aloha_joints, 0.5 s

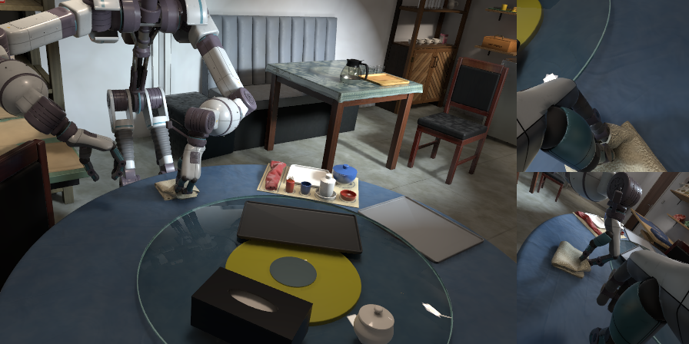R joints 95 60 -87 79 129 -59 -77, 742 -350 140, 3 14 -99, 20 97 15, 36, tips 21 30 153, 30 86 154, 6 86 154. L joints 69 13 -54 81 43 -84 44, 729 -97 40, -43 -14 -89, -90 18 41, 0, tips 22 -44 154, 31 -64 155, 6 -61 154. Torso joints 483. Base. Camera 2048 -608 794, -76 48 -43, 49 86 9
[1.209, 0.224, -0.937, 1.412, 0.754, -1.474, 0.776, 0.00, 0.022, -0.044, 0.154, 0.031, -0.064, 0.155, 0.006, -0.061, 0.154, 1.658, 1.045, -1.512, 1.377, 2.252, -1.025, -1.344, 0.30, 0.021, 0.030, 0.153, 0.030, 0.086, 0.154, 0.006, 0.086, 0.154, 0.483, 0.000, 0.000, 0.000]

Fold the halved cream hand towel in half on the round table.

[1.242, 0.187, -0.961, 1.364, 0.736, -1.524, 0.794, 0.00, 0.023, -0.064, 0.148, 0.029, -0.051, 0.151, 0.006, -0.058, 0.152, 1.658, 1.045, -1.512, 1.377, 2.252, -1.025, -1.344, 0.30, 0.021, 0.030, 0.153, 0.030, 0.086, 0.154, 0.006, 0.086, 0.154, 0.483, 0.000, 0.000, 0.000]
